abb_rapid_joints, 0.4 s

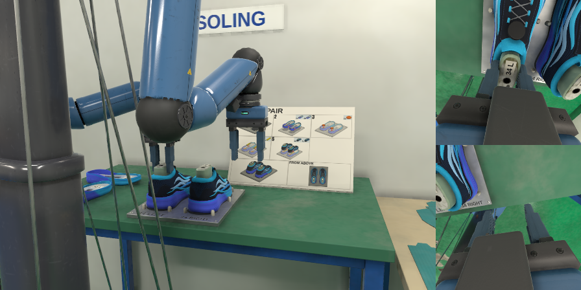R joints 4 -20 134 0 -114 -16, 297 -230 1027, 1 0 -100, 21 -98 0, 54. L joints -41 -11 117 0 -106 53, 293 31 973, 1 0 -100, 21 -98 0, 32. Torso joints 842. Base. Camera -522 -598 1205, 86 48 -17, 48 -88 -2
T_ROB_R: MoveAbsJ [3.8,-19.7,134.2,0.0,-114.1,-15.6], vmax, fine, tool0;
T_ROB_R: g_MoveTo 54.4;
T_ROB_L: MoveAbsJ [-41.1,-11.3,117.5,-0.3,-105.7,53.1], vmax, fine, tool0;
T_ROB_L: g_MoveTo 32.4;
Set_torso [842.2];
Set_base [0.0,0.0,0.0];

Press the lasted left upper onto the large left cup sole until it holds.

T_ROB_L: MoveAbsJ [-41.2,-11.2,117.4,-0.3,-105.9,53.1], vmax, fine, tool0;
T_ROB_L: g_MoveTo 54.4;
Set_base [-0.1,-0.1,0.0];
